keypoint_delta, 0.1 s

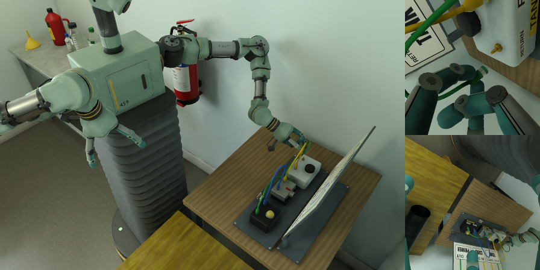R -279 613 628, 8 96 26, 61 -25 75, 142, tips 0 -82 147, 71 41 147, -71 41 147. L 384 966 918, 78 51 -36, -48 86 19, 18, tips 0 -29 102, 11 2 145, -11 1 145. Base. Camera 1890, -3 69 72, 100 4 0

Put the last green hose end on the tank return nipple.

R500500500500500500500500500 L503506491498503498502496497t500500500i477502488m523503487 B500500500
